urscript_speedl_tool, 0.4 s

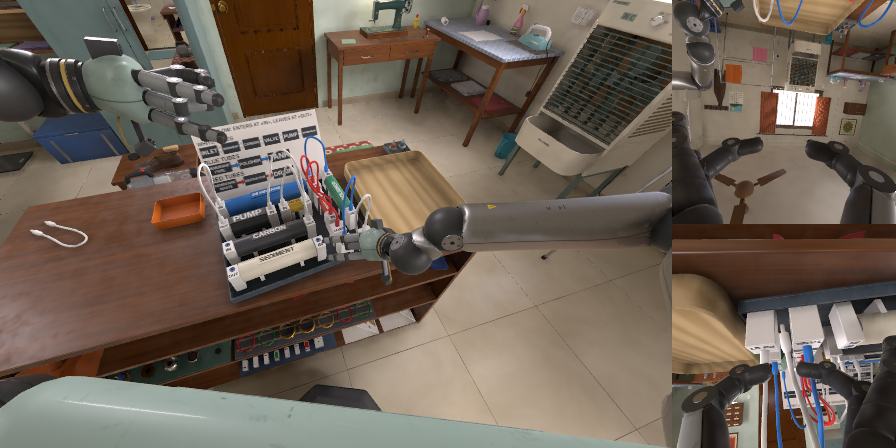R 72 545 400, -28 70 66, -93 -2 -36, 24, tips 0 -22 129, 23 103 129, 0 20 131, -23 103 129. L -181 161 395, 90 18 39, -40 1 92, 42, tips 0 31 129, 23 -102 129, 0 -29 131, -23 -98 133. Base. Head 6 50. Camera 1475, 0 77 63, 100 0 0

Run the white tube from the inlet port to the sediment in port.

speedl(in_tool([-0.014, 0.017, 0.046, 0.10, 0.15, -0.08]), a=5) # right
rq_move(206) # right
set_thumb([0.000, 0.000, 0.000]) # right
set_index([0.000, 0.000, 0.000]) # right
set_middle([0.000, 0.000, 0.000]) # right
set_ring([0.000, 0.000, 0.000]) # right
speedl(in_tool([0.001, 0.001, 0.000, 0.00, 0.00, 0.00]), a=5) # left
rq_move(169) # left
set_thumb([0.000, 0.000, 0.000]) # left
set_index([0.000, 0.000, 0.000]) # left
set_middle([0.000, 0.000, 0.000]) # left
set_ring([0.000, 0.000, 0.000]) # left
set_base([0.000, 0.000, 0.000])
set_head([0.00, 0.00])
